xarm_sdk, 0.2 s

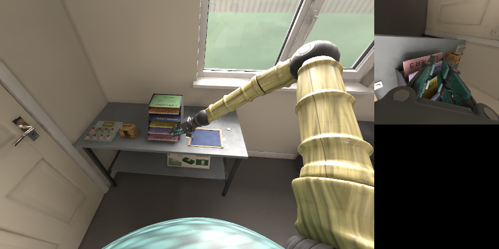R 776 -59 149, 29 73 -62, 31 54 78, 16. Base. Head -11 43. Camera 132 -17 809, 72 -14 -68, -19 -98 0
arm.set_servo_cartesian([776.4, -58.9, 148.9, 128.4, -3.8, 155.5])
arm.set_gripper_position(118)
base.move(0.0, 0.0, 0.0)
head.move(-11.1, 42.9)

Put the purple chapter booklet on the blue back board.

arm.set_servo_cartesian([776.4, -55.2, 143.6, 124.0, -10.8, 151.5])
base.move(0.2, 0.0, 0.0)
